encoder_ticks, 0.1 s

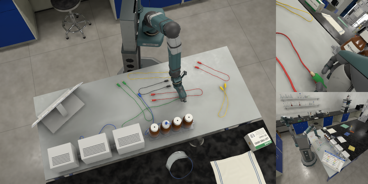R joints 62 45 124 -26 0, 304 -421 10, 0 0 -100, 47 -88 0, 14, tips 17 26 107, 18 66 108, 6 43 74. Torso joints 661. Base. Camera 120 -1260 1943, -6 41 -91, 100 9 -3
2750,2561,3455,1755,2050,14,17,26,107,18,66,108,6,43,74,661,0,0,2048

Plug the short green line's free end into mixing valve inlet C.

2749,2588,3444,1737,2050,14,17,27,106,18,66,108,6,43,73,661,0,0,2048
